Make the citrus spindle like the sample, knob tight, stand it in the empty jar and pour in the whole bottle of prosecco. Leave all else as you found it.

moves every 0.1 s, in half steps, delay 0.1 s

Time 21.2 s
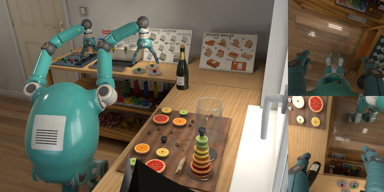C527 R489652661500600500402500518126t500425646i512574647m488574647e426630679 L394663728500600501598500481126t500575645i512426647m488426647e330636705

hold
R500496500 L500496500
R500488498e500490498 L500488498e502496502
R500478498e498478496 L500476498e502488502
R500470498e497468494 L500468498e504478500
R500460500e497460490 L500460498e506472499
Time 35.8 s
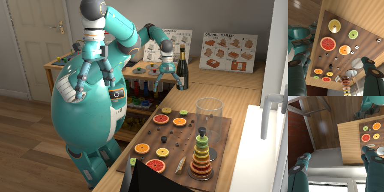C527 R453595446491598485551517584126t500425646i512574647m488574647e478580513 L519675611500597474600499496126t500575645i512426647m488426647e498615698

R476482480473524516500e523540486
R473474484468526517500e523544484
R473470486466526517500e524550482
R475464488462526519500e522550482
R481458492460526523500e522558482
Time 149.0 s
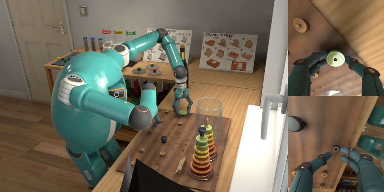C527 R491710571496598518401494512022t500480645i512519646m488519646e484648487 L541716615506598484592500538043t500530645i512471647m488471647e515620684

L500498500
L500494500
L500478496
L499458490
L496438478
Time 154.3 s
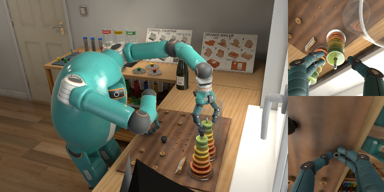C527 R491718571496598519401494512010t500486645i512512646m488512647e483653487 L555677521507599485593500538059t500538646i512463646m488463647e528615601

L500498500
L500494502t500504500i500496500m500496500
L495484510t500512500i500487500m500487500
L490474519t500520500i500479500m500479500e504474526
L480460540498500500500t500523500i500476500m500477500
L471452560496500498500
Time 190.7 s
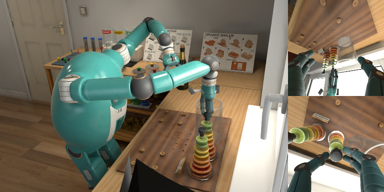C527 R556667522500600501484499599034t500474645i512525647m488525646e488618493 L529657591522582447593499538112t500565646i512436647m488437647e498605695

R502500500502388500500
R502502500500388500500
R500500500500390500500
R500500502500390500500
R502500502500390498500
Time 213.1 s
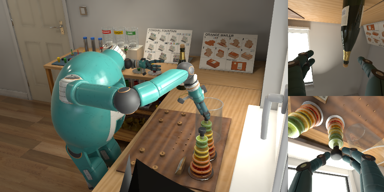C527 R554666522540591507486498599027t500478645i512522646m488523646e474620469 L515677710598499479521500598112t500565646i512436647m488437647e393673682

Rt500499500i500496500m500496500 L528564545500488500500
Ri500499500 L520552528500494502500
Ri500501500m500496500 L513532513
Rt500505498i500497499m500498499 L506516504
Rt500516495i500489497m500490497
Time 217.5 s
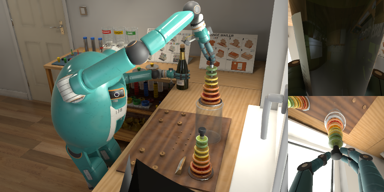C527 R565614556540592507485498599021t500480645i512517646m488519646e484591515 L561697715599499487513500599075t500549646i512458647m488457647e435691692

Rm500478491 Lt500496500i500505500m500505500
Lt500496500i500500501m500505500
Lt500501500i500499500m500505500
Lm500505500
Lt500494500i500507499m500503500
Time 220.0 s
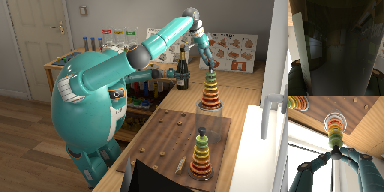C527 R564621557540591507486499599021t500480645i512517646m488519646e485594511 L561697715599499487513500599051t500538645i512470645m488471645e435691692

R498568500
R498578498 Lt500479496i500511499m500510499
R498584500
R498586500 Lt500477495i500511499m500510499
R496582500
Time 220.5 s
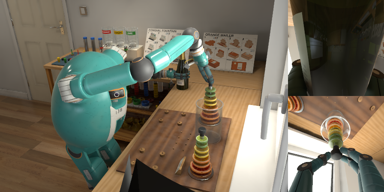C527 R564643557540591507486499599020t500480645i512517646m488519646e488604503 L561697715599499487513500599050t500538645i512471645m488472645e435691692

R496572500 Lt500476494i500512498m500512498
R498560502 Lt500475494i500513498
R498544502
R498530500 Lt500474493m500512498
R498516500
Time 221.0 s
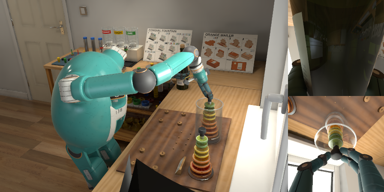C527 R564662557540591507486499599020t500480645i512517646m488519646e489614499 L561697715599499487513500599048t500538644i512472644m488473644e435691692

R498510500
R496504500
R496502500
hold
hold
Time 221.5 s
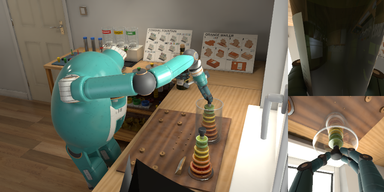C527 R564664557540591507486499599020t500480645i512517646m488518646e489616498 L561697715599499487513500599048t500537644i512472644m488473644e435691692

R498494500500500500500
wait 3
R500500500t500518493i500486495m500484493 L500496500t500468490i500517497m500515498
Rt500505499i500496499m500495499 L498492498t500463487i500521495m500519496
Rt500499500i500501500m500501500 L499482490t500462487
Rt500498500i500502500m500502500 L500472478t500463487m500519496
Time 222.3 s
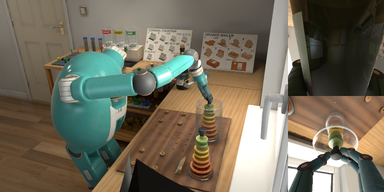C527 R564664557540591507486499599022t500479646i512518646m488519646e489616498 L561697714599499487513500599046t500537644i512474644m488474644e434690692

R498500500t500497499i500504500m500504500 L504462454t500462487m500519496
R494496499t500497499i500506500m500505500 L504460432502500502500t500461486i500520496m500520496
R488480497500500502500t500492500i500510500m500508500 L504460412508504501500
R480462496500498502500m500507500 L502466404514510497500t500460484i500521495m500521495
R472452500502488496500t500496500 L503470400518514496500
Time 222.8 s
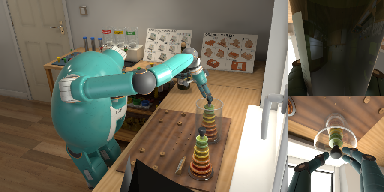C527 R563661557540591507486499599036t500473645i512525646m488525647e489615498 L562689698599498485514496599046t500537644i512474643m488474643e430688694

R464450499505480490500t500499500 L505470400523516494500t500459484i500522495m500522495
R460452501507472489500 L507470398527516492500t500458483i500523494
R459456505509468489500 L507472398527518492500
R459460507509468487500 L509474398527520492500t500457482i500524494m500523494
R459464507509468487500 L511476401529520492500
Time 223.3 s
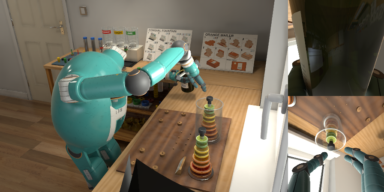C527 R553648558545587521463496593042t500470645i512529646m488529647e484611487 L563683670595494470527473593045t500536644i512474643m488475643e432688694

R461466509509468487500 L515480401529518492500
R463468509509468489500 L518488401529518492500
R461470513507468489500 L522498402529518492500
R460474517507468487500 L522506404529518492500
R460478527509468487500 L518510403529518492500
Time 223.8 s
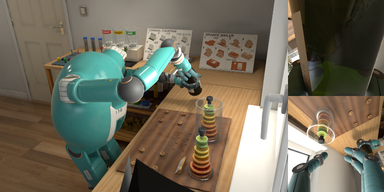C527 R543639562546578541437496578042t500470645i512529646m488529647e478612477 L568681642588494453537448577045t500536644i512474643m488475643e445684699

R461486531509470489500 L513506401527518494500
R471500536507474491500 L509502398522516496500
R483512533505480492500 L507498400520512496500
R492514521504488496500 L504498408516508497500
R497508510502494498500 L503494418510504499500
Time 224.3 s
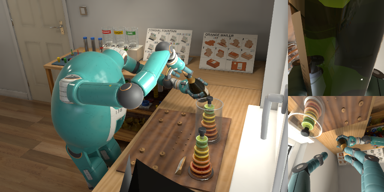C527 R536638570542571556421499561042t500470645i512529646m488529647e477617474 L570683614581497441541431560045t500536644i512474643m488475643e469675703

L501494436506502503500
L500492452
R498500500 L498494472
L497494486
L498494496
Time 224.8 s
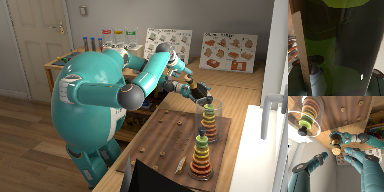C527 R536639571542571557420499560042t500470645i512529646m488529647e478619474 L570682601580499440542430558045t500536644i512474643m488475643e484672699

L498494498504502502500
hold
L500494500504500502500
L500496502504500502500
hold
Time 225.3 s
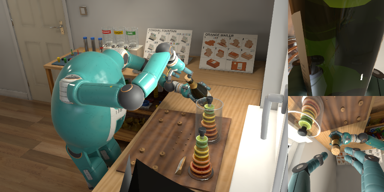C527 R536639571542571557420499560042t500470645i512529646m488529647e478619474 L571682600580499440542430557045t500536644i512474643m488475643e485671699

L498496500
hold
hold
L498496500504500502500t500457481i500523495m500522495
hold
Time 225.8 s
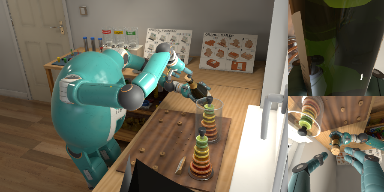C527 R536639571542571557420499560042t500470645i512529646m488529647e478619474 L570682600580500440543430557045t500536644i512474643m488475643e485671699

hold
hold
hold
hold
L498494502
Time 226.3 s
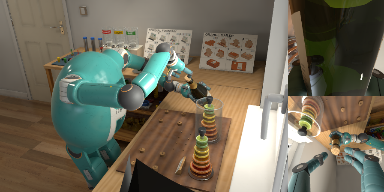C527 R536639571542571557420499560042t500470645i512529646m488529647e478619474 L570682600580500440543429557045t500536643i512474643m488475643e485670699

hold
hold
hold
R500502502
R503504506
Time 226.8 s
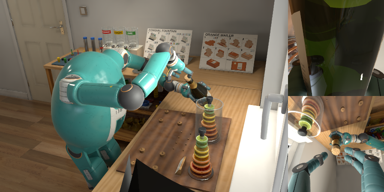C527 R536639571542571557420499560042t500470645i512529646m488529647e478619474 L570682600580500440543429557045t500536643i512474643m488475643e485670699

R509510513
R515516517500500498500
R516522519
R514522519
R509516515
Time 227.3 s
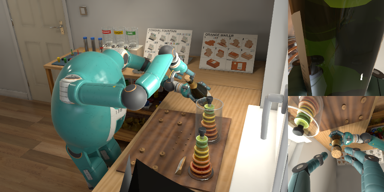C527 R539643575542571557420499560042t500470645i512529646m488529647e480620477 L570682600580500440543429557045t500536643i512474643m488475643e485670699

R503508506
hold
R498500500
Rt500504500i500497500m500496500
Rt500505500i500496500m500495500
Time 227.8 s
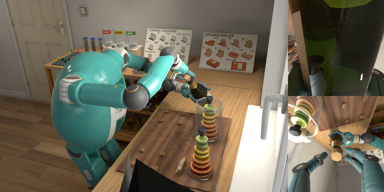C527 R540645577542570557420500560042t500470645i512529646m488529647e481622479 L570682600580500440543429557045t500536643i512474643m488475643e485670699

Rm500495500
Rt500505500i500496500m500495500
Rt500505500i500496500m500495500
Ri500496500m500495500
Rt500504500i500496500m500495500
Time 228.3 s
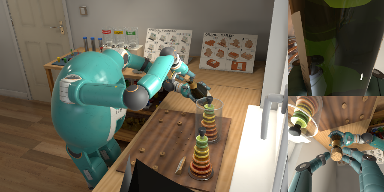C527 R540645577542570557420499560028t500478645i512524646m488522647e481622479 L570682600580500440543429557045t500536643i512474643m488475643e485670699

Rt500502500i500496500m500499500
Rt500499500i500496501
Rt500499500i500496501
Ri500496500
Ri500494500
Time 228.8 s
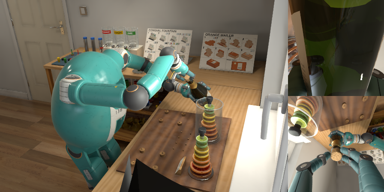C527 R540645577542570557420500560025t500478646i512518647m488521647e481622479 L570682600580500440543429557045t500536643i512474643m488475643e485670699

Ri500494500
Rt500508498i500494498m500494498
Rt500520492i500487494m500485495 Lt500457480m500521496
Rt500523490i500485493m500483494
Rt500525488i500481491m500480492
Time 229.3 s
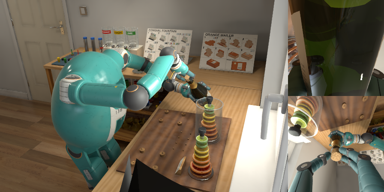C527 R540645577542570557420499560020t500480645i512515647m488519646e481622479 L570682600580500440543429557045t500536643i512474643m488475643e485670699

Rt500528485i500478489m500477490
Rt500530484i500476488m500475489
Rt500532483i500475488m500474489
Rt500535479i500472485m500471486
Rt500538476i500469483m500468484
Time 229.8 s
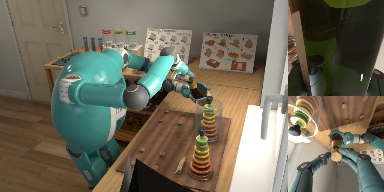C527 R540645577542570557420499560019t500481644i512515646m488519646e482622479 L570682600580500440543429557045t500536643i512474643m488475643e485670699

Rt500539474i500468482m500466483
hold
R498498498
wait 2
R493488489
R487478483
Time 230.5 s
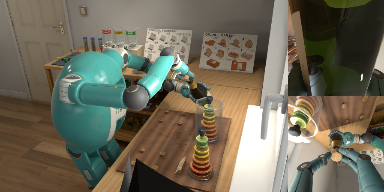C527 R540645577542570557420499560018t500482644i512515646m488519646e482622479 L570682600580500440542429557045t500536643i512474643m488475643e485670699

R484470479
R482466476
R482464474 Lt500458484i500527492m500526492
R482460474
R482464474 L507510511
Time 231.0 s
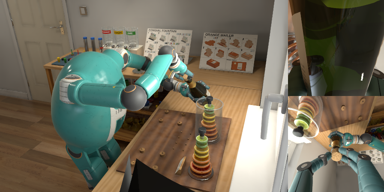C527 R538642573542571557420499559018t500482644i512515646m488519646e480620476 L569680599580500441542429556045t500536643i512474643m488475643e487668699

R487484487t500534479i500471484m500470485
R493490491t500530484i500475488m500474488
R495490494t500528485i500477488m500475489
R495490494
R492492495
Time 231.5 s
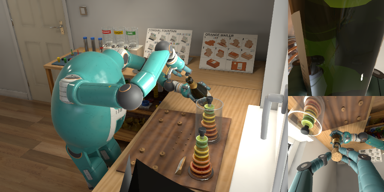C527 R535636569542570557420500560018t500482644i512515646m488519646e477617473 L570682600580500440543429557044t500536643i512475643m488476643e485670699

hold
R498498498
hold
hold
R498500500 L500496500
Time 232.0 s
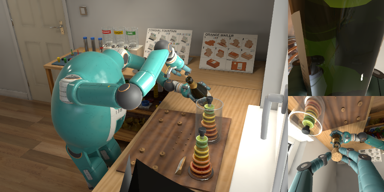C527 R534635568542570557420500560018t500482644i512515646m488519646e476617472 L570682600580500440543429557044t500536643i512475643m488476643e485670699

L506498501
L516498499506500499500
L528498496508500497500
L543492496515500493500
L552484496521500490500
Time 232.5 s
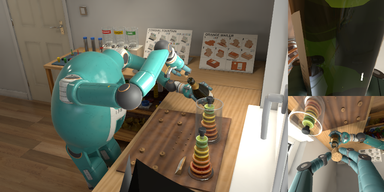C527 R534635568542570557420500560018t500482644i512515646m488519646e476617472 L574683600580500440541427555044t500536643i512475643m488476643e487671697

L555476493525500486500
L553474490525502484500
L547476488525502484500
L541480485523500486500
L531492485517500491500
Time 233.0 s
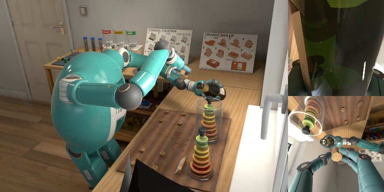C527 R534635568542570557420500560018t500482644i512515646m488519646e476617472 L588678597579499439530413540044t500536643i512475643m488475643e498666692

L525500486512500495500
L515502491
L504498496
L498500498
L498496500
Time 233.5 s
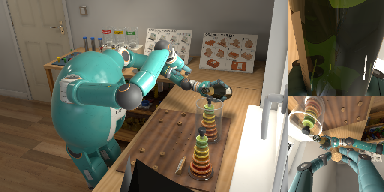C527 R535635568542570557420500560018t500482644i512515646m488519646e476617472 L594679594580499439524409533044t500536643i512475643m488475643e502667688

hold
hold
L502488502508500497500
L505482506515500493500
L505476508517500493500
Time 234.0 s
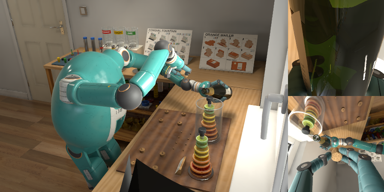C527 R534635568542570557420500560018t500482644i512515646m488519646e476617472 L594679594580499439523408532044t500536643i512475643m488475643e503666688

L503478508515500493500
L503480508515500493500
L503480506515500493500
L503476506515500491500
L503478506515500493500
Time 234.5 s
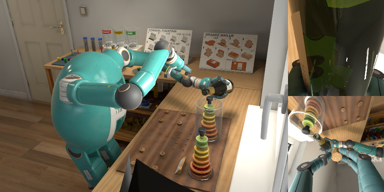C527 R534635568542570557420500560018t500482644i512515646m488519646e476617472 L596674596580499440515403521044t500536643i512475643m488475643e504660690

L502482504512500495500
L500486502510500497500
L500488502508500497500
L500484502508500497500
L500486502508500499500
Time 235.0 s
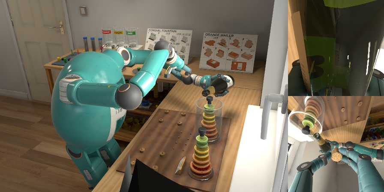C527 R535635568542570557420500560018t500482644i512515646m488519646e476617472 L597671597580499440509401513044t500536643i512475643m488475643e505656691

L500486502508500499500
L500486504508500497500
L500486504508500497500
L500488502
L500490500506500501500
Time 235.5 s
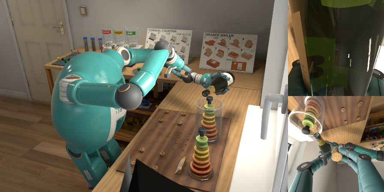C527 R534635568542570557420500560018t500482644i512515646m488519646e476617472 L597668597580499440504400507044t500536643i512475643m488475643e506653691

L500492500
L500490502504500500500
L498492502504500500500
L498492502504500500500
L500492502506500501500
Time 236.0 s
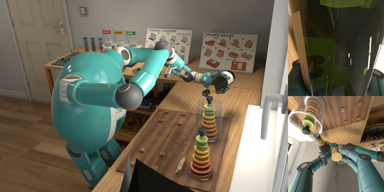C527 R534635568542570557420500560018t500482644i512515646m488519646e476617472 L597667597580499440503400505044t500536643i512475643m488475643e506651691

hold
L500492500504500500500
L498492500504500500500
L498490500504500500500
L498490502504500500500
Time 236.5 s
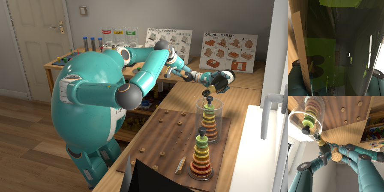C527 R534635568542570557420500560018t500482644i512515646m488519646e476617472 L597666597580499440502400503044t500536643i512475643m488475643e507650692

L498492502504500500500
L500492500506500501500
L500492500
L498490502504500500500
L498494502504500500500
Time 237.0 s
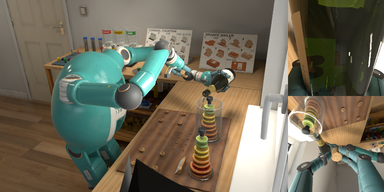C527 R534635568542570557420500560018t500482644i512515646m488519646e476617472 L598665598580499440500400501044t500536643i512475643m488475643e507649692

L498492500504500500500
L498492500504502500500
L498492502504502500500
L500492502504500500500
L500490500504500500500
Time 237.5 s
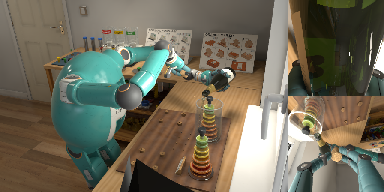C527 R534635568542570557420500560018t500482644i512515646m488519646e476617472 L597664598580499439499400500044t500536643i512475643m488475643e507648692

L498490500506500501500
L498492502
L498492502504500500500
L498492500504500500500
L500490500504500500500
